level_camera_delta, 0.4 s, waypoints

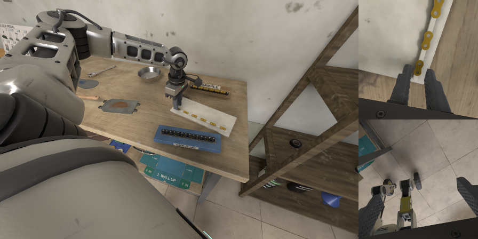R 426 193 6, 0 100 0, 78 0 -63, 110. L -8 387 445, 0 100 0, -50 0 -87, 21. Base. Head 39 48. Camera 429, 0 74 67, 100 0 0

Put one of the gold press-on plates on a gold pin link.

R500500500 L501515499500500500500 B500500500
